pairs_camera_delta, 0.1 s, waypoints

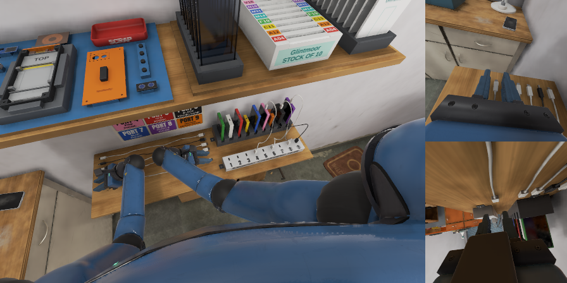R -25 74 874, 78 7 62, -30 -82 48, 29. L -494 189 805, -84 45 31, -27 -83 50, 27. Base. Camera 839, 0 -52 -86

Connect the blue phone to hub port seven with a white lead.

R: position x=-2 y=+4 z=+9 rotation rx=-0.8 ry=+1.0 rz=+0.6 | L: position x=+2 y=+3 z=+10 rotation rx=+0.1 ry=+0.7 rz=+0.3 grip=+1 | base forward=+0 left=+0 turn_left=+0.0
